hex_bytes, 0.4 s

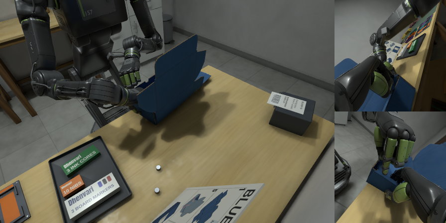R -126 511 543, 9 99 11, 67 -14 73, 30, tips 15 36 122, 21 82 125, 4 82 124, -12 83 121, -27 84 109. L -160 461 582, 18 81 -56, 15 54 83, 0, tips 22 -44 81, 17 -49 125, 6 -44 74, -10 -41 66, -23 -39 60. Base. Camera 1327, -3 70 72, 100 5 0

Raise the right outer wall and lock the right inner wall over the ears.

8037F580D800800800F318008307F27FD7937DB7FF7807E68017B28008077BE8018027FC804800800800FFD800800800800800800800800800800800800800800800800800800
